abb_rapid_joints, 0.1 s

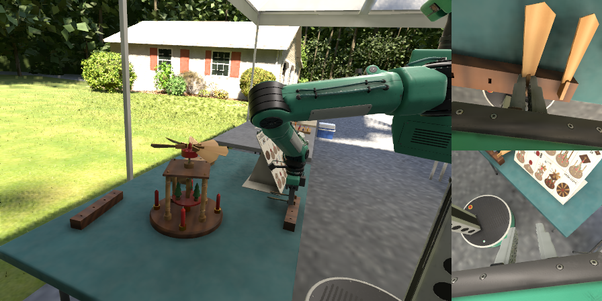R joints 107 109 -91 117 126 -87 -60, 362 -486 427, 20 59 -78, 95 -32 1, 28. L joints 79 34 -123 115 66 -59 105, 405 139 48, -5 -2 -100, 26 -96 1, 5. Torso joints 704. Base. Camera 135 1022 515, 55 -78 -30, -80 -59 8
T_ROB_R: MoveAbsJ [106.8,109.4,-91.2,116.6,125.5,-86.5,-60.2], vmax, fine, tool0;
T_ROB_R: g_MoveTo 28.5;
T_ROB_L: MoveAbsJ [79.4,34.1,-123.2,115.0,65.8,-58.5,104.7], vmax, fine, tool0;
T_ROB_L: g_MoveTo 4.8;
Set_torso [704.2];
Set_base [0.0,0.0,0.0];

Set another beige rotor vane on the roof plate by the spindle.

T_ROB_L: MoveAbsJ [79.4,33.9,-123.4,115.9,63.6,-59.4,106.7], vmax, fine, tool0;
T_ROB_L: g_MoveTo 0.0;
